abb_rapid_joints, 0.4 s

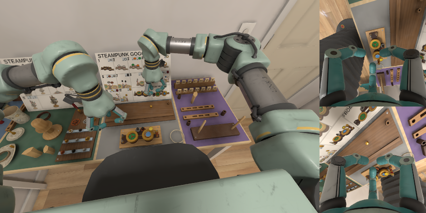R joints 94 16 -94 85 -119 106 13, 531 -38 959, -1 0 -100, -93 -37 1, 21, tips 0 -19 133, 16 9 133, -16 10 133. L joints 88 37 -72 134 -127 129 68, 349 142 1008, 0 -1 -100, 96 29 0, 36, tips 0 26 132, 23 -13 132, -23 -13 133. Torso joints 360. Base. Head -8 52. Camera 101 -9 1387, 61 -9 -79, -14 -99 0
T_ROB_R: MoveAbsJ [94.3,15.8,-94.1,84.8,-118.9,105.8,13.4], vmax, fine, tool0;
T_ROB_R: g_MoveTo 21.3;
T_ROB_R: Set_thumb [0.0,-18.8,132.8];
T_ROB_R: Set_index [15.8,9.2,132.7];
T_ROB_R: Set_middle [-16.2,9.5,133.1];
T_ROB_L: MoveAbsJ [87.6,37.1,-72.5,134.1,-126.7,128.6,68.3], vmax, fine, tool0;
T_ROB_L: g_MoveTo 35.8;
T_ROB_L: Set_thumb [0.0,25.8,132.2];
T_ROB_L: Set_index [22.6,-12.6,132.2];
T_ROB_L: Set_middle [-22.6,-13.1,132.6];
Set_torso [359.7];
Set_base [0.0,0.0,0.0];
Set_head [-8.0,51.9];

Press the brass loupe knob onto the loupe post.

T_ROB_R: MoveAbsJ [84.2,10.8,-96.7,75.8,-123.2,96.7,14.6], vmax, fine, tool0;
T_ROB_R: g_MoveTo 21.4;
T_ROB_R: Set_thumb [0.0,-18.5,133.1];
T_ROB_R: Set_index [16.5,9.1,132.7];
T_ROB_R: Set_middle [-16.4,9.5,133.0];
T_ROB_L: MoveAbsJ [91.3,60.4,-73.9,134.6,-122.7,127.0,47.2], vmax, fine, tool0;
T_ROB_L: g_MoveTo 35.6;
T_ROB_L: Set_thumb [0.0,25.1,132.2];
T_ROB_L: Set_index [22.2,-12.6,132.2];
T_ROB_L: Set_middle [-22.1,-12.7,132.5];
